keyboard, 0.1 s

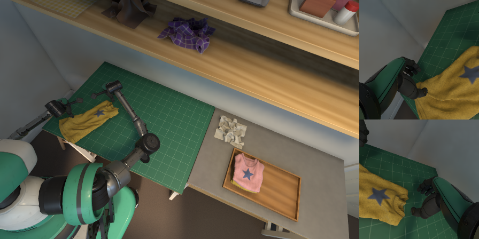R -314 910 634, -1 100 1, -58 -1 81, 51, tips 15 14 124, 21 80 126, 4 80 125, -12 80 122, -27 82 109. L -510 914 516, 0 100 2, 53 2 -85, 51, tips 15 -14 124, 21 -80 125, 4 -80 125, -12 -80 122, -28 -82 109. Base. Camera 1007, 10 87 48, 99 -12 0

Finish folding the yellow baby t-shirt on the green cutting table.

R> a5 f4 q1 x1 index 0 -1 0 middle 0 -1 0 ring 0 -1 0 L> a2 f4 s4 q2 x2 thumb 0 -2 0 index 0 2 0
